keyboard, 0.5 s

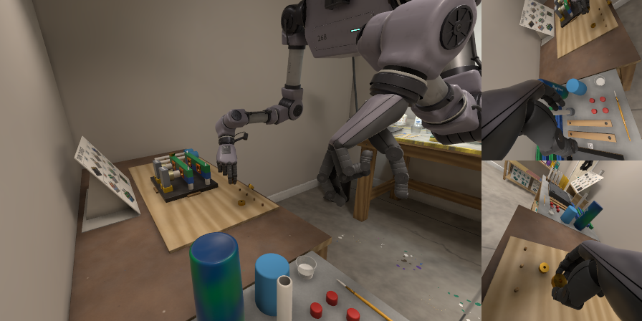R -51 364 845, -1 100 1, 6 1 -100, 21, tips 15 29 124, 22 65 126, 5 64 125, -12 41 59, -27 38 54. L 184 168 314, 16 93 -34, 87 -30 -40, 65, tips 15 -7 125, 24 -86 125, 5 -87 125, -11 -40 66, -27 -37 60. Base. Camera 466, -2 32 95, 100 5 0

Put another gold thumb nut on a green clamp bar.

R> a31 r49 w33 q19 x15 thumb 0 -1 0 ring 0 1 -2 little 0 1 -2
